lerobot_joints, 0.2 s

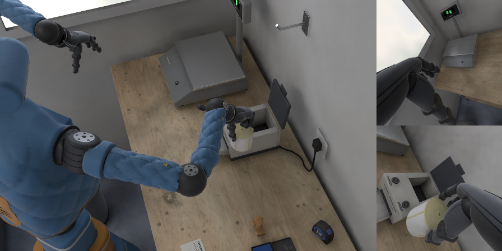R joints 62 80 -68 100 53 -60 42, 495 -543 216, -3 -16 -99, 96 -27 1, 50, tips 17 3 124, 28 92 125, 6 45 63, -14 43 56. L joints 127 15 -88 116 90 -92 101, 367 -9 456, 0 0 -100, -100 0 0, 96, tips 17 13 122, 29 -106 123, 6 -107 125, -18 -107 121. Torso joints 525. Camera -532 -1018 1610, 53 36 -77, 49 -87 -7
{"right_j1.pos": 62.3, "right_j2.pos": 80.4, "right_j3.pos": -67.5, "right_j4.pos": 99.9, "right_j5.pos": 52.5, "right_j6.pos": -60.2, "right_j7.pos": 41.6, "right_grip.pos": 52, "right_thumb_x.pos": 17.3, "right_thumb_y.pos": 2.6, "right_thumb_z.pos": 123.9, "right_index_x.pos": 27.7, "right_index_y.pos": 92.3, "right_index_z.pos": 125.4, "right_middle_x.pos": 5.6, "right_middle_y.pos": 45.5, "right_middle_z.pos": 63.1, "right_ring_x.pos": -13.6, "right_ring_y.pos": 43.2, "right_ring_z.pos": 56.2, "left_j1.pos": 127.2, "left_j2.pos": 15.4, "left_j3.pos": -88.1, "left_j4.pos": 115.8, "left_j5.pos": 89.9, "left_j6.pos": -91.9, "left_j7.pos": 100.5, "left_grip.pos": 100, "left_thumb_x.pos": 16.8, "left_thumb_y.pos": 12.6, "left_thumb_z.pos": 122.0, "left_index_x.pos": 29.1, "left_index_y.pos": -106.0, "left_index_z.pos": 123.5, "left_middle_x.pos": 5.6, "left_middle_y.pos": -106.9, "left_middle_z.pos": 124.6, "left_ring_x.pos": -18.0, "left_ring_y.pos": -107.0, "left_ring_z.pos": 121.0, "t1.pos": 524.5}

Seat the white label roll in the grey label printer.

{"right_j1.pos": 68.3, "right_j2.pos": 70.7, "right_j3.pos": -70.8, "right_j4.pos": 87.4, "right_j5.pos": 52.2, "right_j6.pos": -60.2, "right_j7.pos": 37.3, "right_grip.pos": 36, "right_thumb_x.pos": 19.9, "right_thumb_y.pos": 23.6, "right_thumb_z.pos": 123.8, "right_index_x.pos": 25.7, "right_index_y.pos": 72.3, "right_index_z.pos": 125.5, "right_middle_x.pos": 5.6, "right_middle_y.pos": 45.5, "right_middle_z.pos": 63.0, "right_ring_x.pos": -13.5, "right_ring_y.pos": 43.3, "right_ring_z.pos": 56.1, "left_j1.pos": 127.2, "left_j2.pos": 15.4, "left_j3.pos": -88.0, "left_j4.pos": 115.9, "left_j5.pos": 90.0, "left_j6.pos": -92.0, "left_j7.pos": 100.5, "left_grip.pos": 100, "left_thumb_x.pos": 16.8, "left_thumb_y.pos": 12.6, "left_thumb_z.pos": 122.0, "left_index_x.pos": 29.1, "left_index_y.pos": -106.0, "left_index_z.pos": 123.5, "left_middle_x.pos": 5.6, "left_middle_y.pos": -106.9, "left_middle_z.pos": 124.6, "left_ring_x.pos": -18.0, "left_ring_y.pos": -107.0, "left_ring_z.pos": 121.0, "t1.pos": 524.4}
